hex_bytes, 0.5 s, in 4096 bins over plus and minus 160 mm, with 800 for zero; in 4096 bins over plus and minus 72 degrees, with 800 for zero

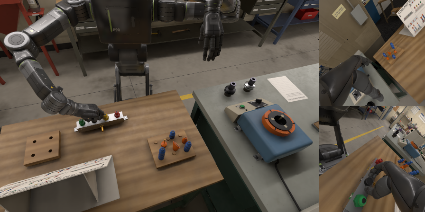R -289 738 491, 1 100 0, 90 -1 44, 32, tips 18 24 124, 24 70 125, 7 73 125, -10 42 59, -22 41 53. L 210 417 648, 0 100 0, -7 0 100, 96, tips 15 12 123, 21 -106 124, 4 -106 125, -13 -107 122, -28 -104 102. Base. Camera 1640, 4 78 62, 100 -6 0

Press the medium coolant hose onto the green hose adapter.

7F78097428098023D29A28008008007EF7E48017FF7DB7FF8027F183C8077F183B7FE7FE801800800800000800800800800800800800800800800800800800800800804801801
